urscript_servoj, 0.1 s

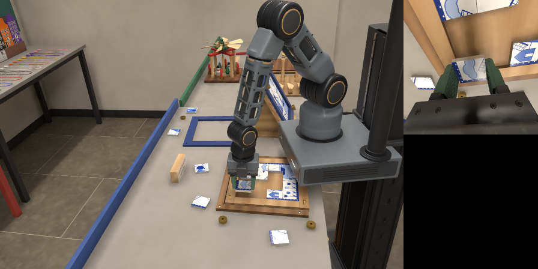R joints -27 30 132 -1 17 -48, 349 147 55, 0 0 -100, -97 25 0, 49. Torso joints 577. Base. Camera 459 1056 775, 1 -87 -50, -100 4 -9
servoj([-0.4719, 0.5269, 2.3111, -0.0098, 0.3023, -0.8417])
rq_move(122)
set_torso([0.577])
set_base([0.000, 0.000, 0.0000])

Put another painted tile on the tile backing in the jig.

servoj([-0.4689, 0.5670, 2.3097, -0.0124, 0.2633, -0.8428])
rq_move(138)
set_base([0.000, 0.000, -0.0002])
